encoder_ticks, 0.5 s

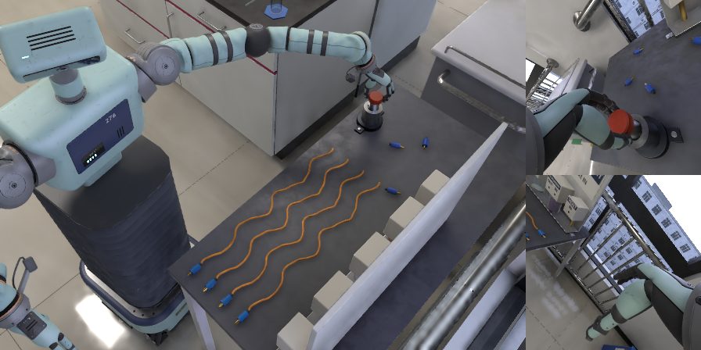R joints 37 133 -34 130 112 -41 46, 394 -385 1080, 0 0 -100, 100 0 0, 81, tips 13 -10 103, 18 89 104, 3 90 105. L joints 36 76 -17 45 93 -62 15, 504 713 923, 0 1 -100, -89 -46 0, 41, tips 13 -11 105, 21 -65 105, 6 -65 106. Torso joints 241. Base. Camera 866 -354 2042, -34 45 -83, 79 61 0
2472,3561,1662,3528,3321,1581,2569,81,13,-10,103,18,89,104,3,90,105,2459,2917,1849,2565,3108,1348,2214,41,13,-11,105,21,-65,105,6,-65,106,241,0,0,2048

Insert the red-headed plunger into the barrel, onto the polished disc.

2472,3561,1663,3527,3322,1581,2569,81,13,-10,103,18,89,104,3,90,105,2457,2919,1849,2568,3109,1346,2216,52,13,-7,105,20,-71,106,6,-72,106,241,0,0,2048
